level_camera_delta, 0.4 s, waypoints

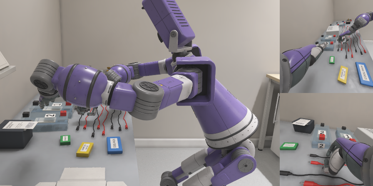R -240 477 1246, -6 91 -40, -99 0 14, 5, tips 17 31 104, 19 60 105, 6 44 72, -10 40 64. L -252 347 921, 32 91 26, 63 0 -78, 30, tips 56 -104 75, 27 -144 97, 4 -153 102, -18 -145 98. Base. Camera 518, 1 27 96, 100 -4 0

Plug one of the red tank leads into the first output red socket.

R500500500500500500505t500498502i499505503m500500502r500500502 L500500500500500500499t500500500i500500500r500500500 B500500500
